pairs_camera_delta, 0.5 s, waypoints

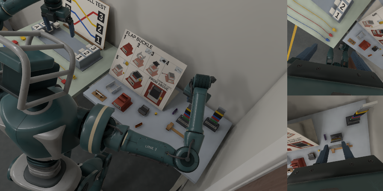R 240 35 1013, 7 42 91, 78 55 -31, 41. L -390 -304 989, -11 59 80, 95 29 -9, 110. Base. Camera 1011, 11 -59 -80

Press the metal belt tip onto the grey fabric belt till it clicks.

R: position x=+5 y=-1 z=+5 rotation rx=+0.1 ry=+0.3 rz=-0.1 grip=-10 | L: position x=+0 y=+0 z=+0 | base forward=+0 left=+0 turn_left=+0.0
